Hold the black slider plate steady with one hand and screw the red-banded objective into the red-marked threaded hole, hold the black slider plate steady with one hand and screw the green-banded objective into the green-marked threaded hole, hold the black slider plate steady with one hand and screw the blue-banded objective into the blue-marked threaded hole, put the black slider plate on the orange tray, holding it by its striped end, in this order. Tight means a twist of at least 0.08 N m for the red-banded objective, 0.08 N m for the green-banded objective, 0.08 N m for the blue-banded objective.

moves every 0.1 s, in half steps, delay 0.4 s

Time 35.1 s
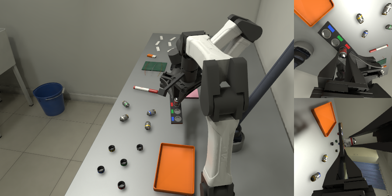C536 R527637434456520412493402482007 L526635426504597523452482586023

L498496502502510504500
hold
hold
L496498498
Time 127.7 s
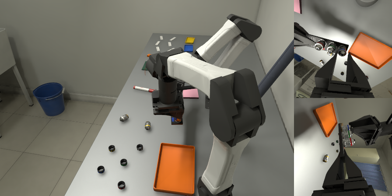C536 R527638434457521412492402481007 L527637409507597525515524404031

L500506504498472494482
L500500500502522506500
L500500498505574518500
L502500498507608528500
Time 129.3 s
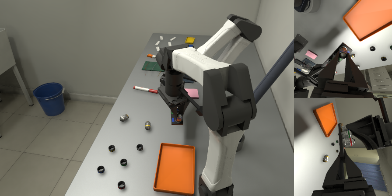C536 R527638434457521412492402481007 L527640410505597525407514466023

L498500496505616530500
L498498498505616530500
L498498498505616530500
L496498498505616530500
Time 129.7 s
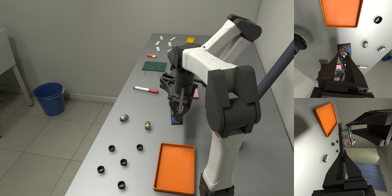C536 R527638434457521412492402481007 L526640410505597525411494545023

R500478498 L494498500505610528510
L496498500503574520508
R502478496 L496500498502534510500
hold
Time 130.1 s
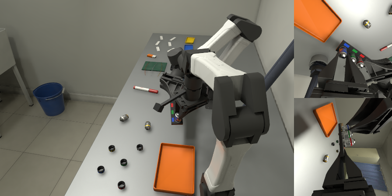C536 R527638434457521412492402481007 L526640410506597525472478593023

L498500496500502502500
hold
hold
hold
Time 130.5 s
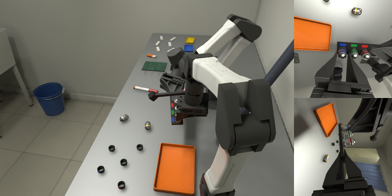C536 R527638434457521412492402481007 L526640410506597524516475595031

hold
L500490496498486496500
L502482494496466490500
L500484494495432482500
L500494496493402476500
L500500498493388472500
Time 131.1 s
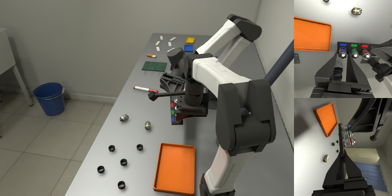C536 R527638434457521412492402481007 L526640410506597524516475596031

L500498498493386472500
L500498498493384472500
L500498498493382470500
L502500498491384470500
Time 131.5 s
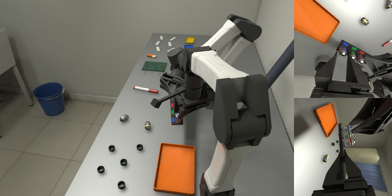C536 R527638434457521412492402481007 L526638409507597524463480591031

L502498498491384470500
L504498500493384470500
L504498500493384470500
L504498502493382470500
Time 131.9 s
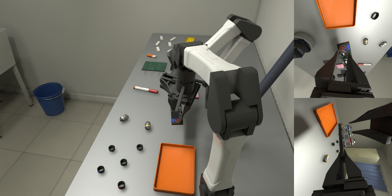C536 R527638434457521412492402481007 L526638409506597525407497536031

L502498502493384470500
L504500500493384470500
L504498502495384470500
L502496504495382470500
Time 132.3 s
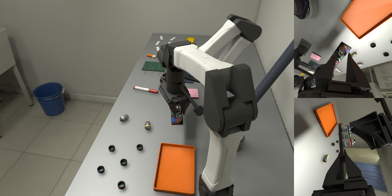C536 R527638434457521412492402481007 L526637408506597525411517458031

L500496504495382470500
L500498504493384470500
L500500504495388470500
L500512506497414478500
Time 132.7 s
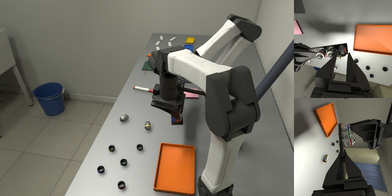C536 R527638434457521412492402481007 L527637409506597525473526407031

L502522506497442486500
L500520506496456490500
L502508504498470494482
L502498500502520506500
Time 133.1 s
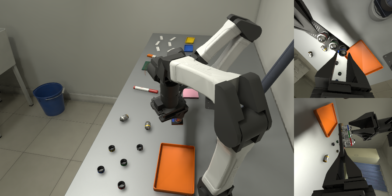C536 R527638434457521412492402481007 L527637410506597525551519416031

L500498500505576518500
L500498498507608526500
L502500498507616530500
L500500498507616530500
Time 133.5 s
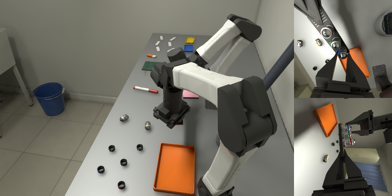C536 R527638434457521412492402481007 L527640410506597525571513431023

L498500498507618530500
L498500498507618530500
L498500498505618528500
L498500498505616528500
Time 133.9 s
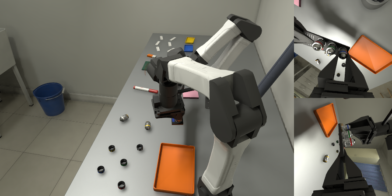C536 R527638434457521412492402481007 L528640410506597525505524403023

L496498496505618528500
L496498496507618530500
L496498496507616530500
L496498496507616530500
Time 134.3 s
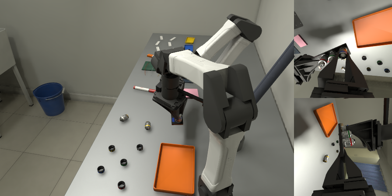C536 R527638434457521412492402481007 L527640410506597525430521432023

L496498498507618530500
L496498498505616530500
L496498498505616530500
L496498500506618532500
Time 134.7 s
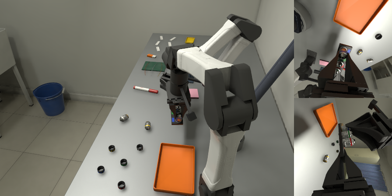C536 R527638434457521412492402481007 L527641410506597525400504506023

L496498500506618532500
L496498500506616532500
L494498498505606528510
L494498498503574520508
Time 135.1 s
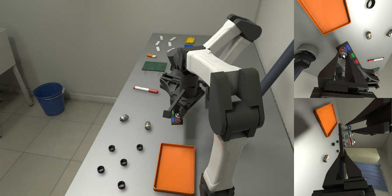C536 R527638434457521412491402481007 L526641410506597524436485575023

L496498498502534510500
hold
hold
L496500498500500502500
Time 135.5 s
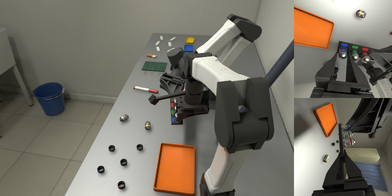C536 R527638434457521412491402481007 L526641410506597524508476597033

hold
L498500496
hold
L496500498
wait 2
L496488496498484496500
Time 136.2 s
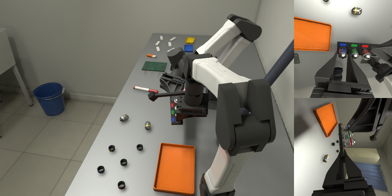C536 R527638434457521412492402481007 L526640410506597524517475595031

L496478496496464490500
L496480498495432482500
L498492496493404476500
L500500496491388472500
L502500496491384472500
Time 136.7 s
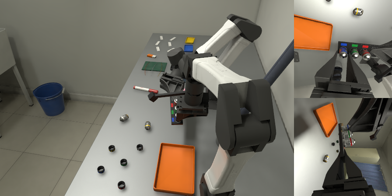C536 R527638434457521412492402481007 L525639410507597524510476597031

L502498498493382470500
L504498498493382470500
L504498498491382470500
L504498500491384470500
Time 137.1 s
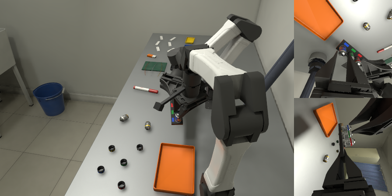C536 R527638434457521412492402481007 L525638409507597524446484582031

L504498500491384470500
L504498500491384470500
L504498500493384470500
L502498500493384470500
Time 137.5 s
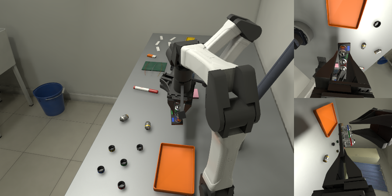C536 R527638434457521412492402481007 L526637409507597524401503516031

L504500498493382470500
L502498500493382470500
L502496502493384470500
L500496504493384470500
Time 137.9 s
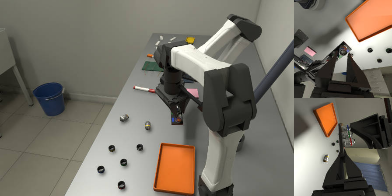C536 R527638434457521412492402481007 L527637409507597525422521441031

L500498504493384470500
L500502504493388472500
L500512508495414478500
L500522510497442486500
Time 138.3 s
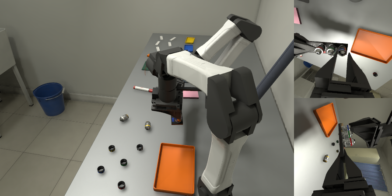C536 R527638434457521412492402481007 L527637409507597525494525403031

L498520506498456490500
L502508502498470494482
L500500500502520506500
L500498500505576518500
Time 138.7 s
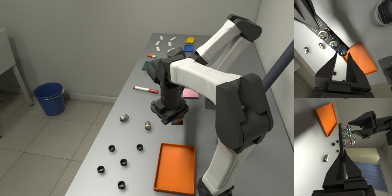C536 R527638434457521412492402481007 L527638410507597524559516421031

L500498500507610528500
L504500500509616530500
L500500498509616530500
L500498496507618528500
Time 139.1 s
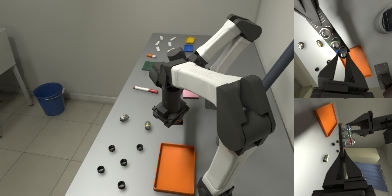C536 R527638434457521412492402481007 L527640410507597524561515423023

L500498496505618528500
L498498496507618528500
L498498496507616528500
L496500496505618530500
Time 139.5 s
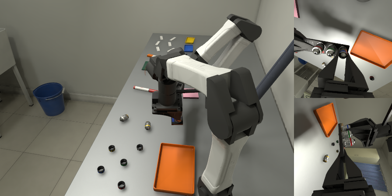C536 R527638434457521412492402481007 L527640410506597525484525405023

L496498496507618530500
L496498496507618530500
L496498496505616530500
L498498496504616532500
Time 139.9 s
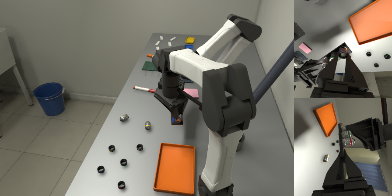C536 R527638434457521412492402481007 L527640410506597525417519448023

L498498496507616530500
L498498498507616530500
L498498498506616532500
L498498498506616532500
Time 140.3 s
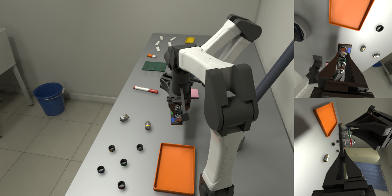C536 R527638434457521412492402481008 L526640410506597525403500526023

L496496498507616530500
R502478496 L496496498505608528510
L498496500503572520508
L498498498501534512500
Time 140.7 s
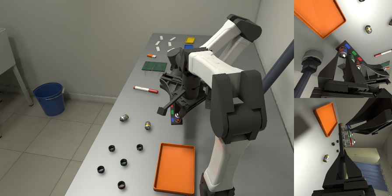C536 R527638434457521412491402481007 L526641410506597525454481587023

hold
hold
hold
L498498498
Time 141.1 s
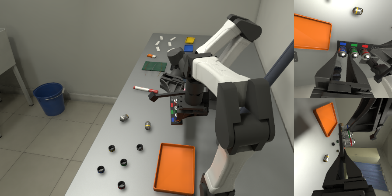C536 R527638434457521412491402481007 L526640411506597524515475596031

hold
R502478496495494512500
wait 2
L496486496500486496500
L496476494498466490500
L496478494495434482500
L498492496493404476500
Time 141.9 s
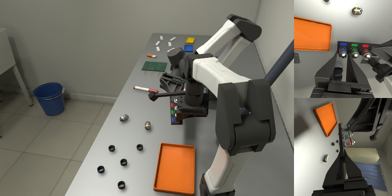C536 R527638434457521412492402481007 L526640410506597524516476596031

L500500496491388472500
L500502496491384470500
L500500498491384472500
L502498498491382472500
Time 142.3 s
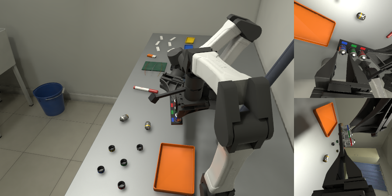C536 R527638434457521412492402481007 L525637409507597524484477596031

L504498498493382470500
L502500500493382470500
L502500502491382470500
L504498504491384470500
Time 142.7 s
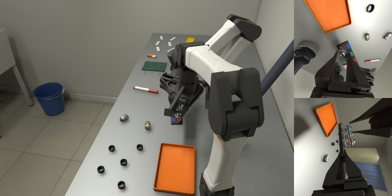C536 R527638434457521412492402481007 L525637409507597524417492555031

L502498500493384470500
L502498498493384470500
L502500498493382470500
L504498502493384470500
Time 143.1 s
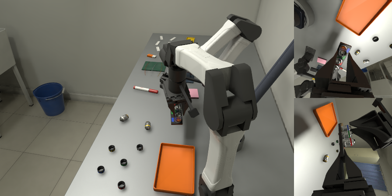C536 R527638434457521412492402481007 L526637409507597524404513477031

L502496504493384472500
L502496504493384472500
L500496502495384470500
L498500502495390472500
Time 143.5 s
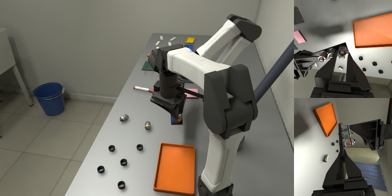C536 R527638434457521412492402481007 L526637408507597524454525414031

L500512506495414478500
L502522508497442486500
L500520506496456490500
L500508504498470494482
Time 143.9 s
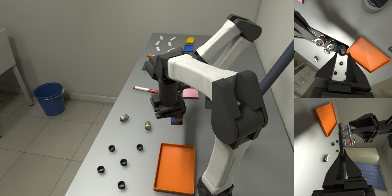C536 R527638434457521412492402481007 L527637409507597525534521409031

L500500502502520506500
L500498500505576518500
L502498500507610528500
L504500500507618530500
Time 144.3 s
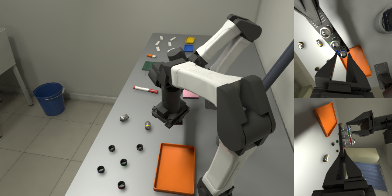C536 R527638434457521412492402481007 L527640410507597524570513430031

L500500498507616530500
L500500498507618528500
L498500496507618528500
L498500496507618528500
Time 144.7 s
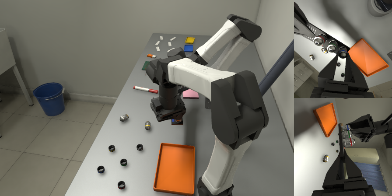C536 R527638434457520412492402481007 L527640410506597524525522406023

L498500496507618530500
L498500494505618530500
L498498494505620530500
L498498494505620530500
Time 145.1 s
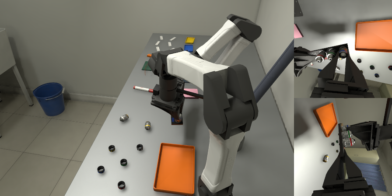C536 R527638434457521412493402481007 L527640410506597525445524420023

L498498494505616528500
L498498494505616528500
L498498496505618530500
L496498496505616530500
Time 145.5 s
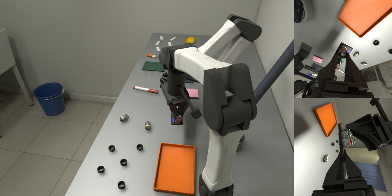C536 R527638434457521412493402481008 L526640410506597525401509487023

L496498498505616530500
L496498498507618530500
L494498498507616530500
L494498500507608530510
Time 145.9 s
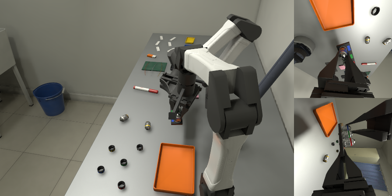C536 R527638434457521412492402481008 L526640410506597524422489562023

L498498500503574522508
L498498500502534510500
hold
hold
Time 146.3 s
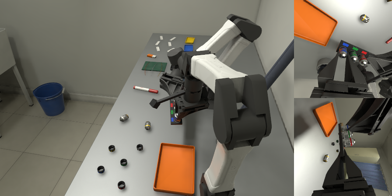C536 R527638434456521412491402481007 L525641410507597524492477597025

L498502496
hold
hold
hold
L496488496500486496500
